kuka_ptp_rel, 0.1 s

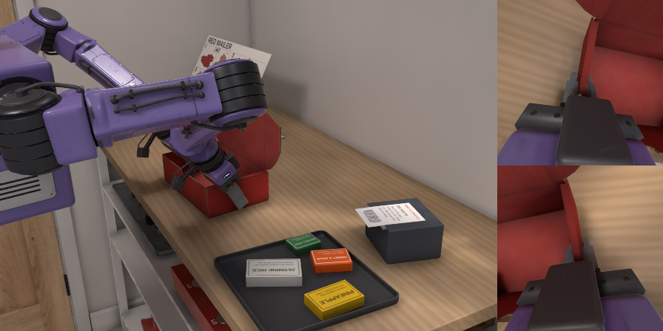R joints 97 18 59 103 -103 -73 121, 520 -29 24, 49 -1 -87, -4 -100 -1, 14. L joints 106 50 48 116 -113 -58 98, 529 211 31, 50 -1 -87, -3 -100 0, 13. Torso joints 794. Base. Camera -72 -1025 596, 49 78 -39, 84 -54 -3

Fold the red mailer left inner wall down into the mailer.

R: PTP_REL {A1 0.02, A2 0.03, A3 -0.01, A4 0.06, A5 -0.02, A6 -0.02, A7 0.04}
R: GRIP(10.0)
L: PTP_REL {A1 -0.07, A2 0.04, A3 -0.02, A4 0.06, A5 -0.37, A6 0.04, A7 0.23}
L: GRIP(6.4)
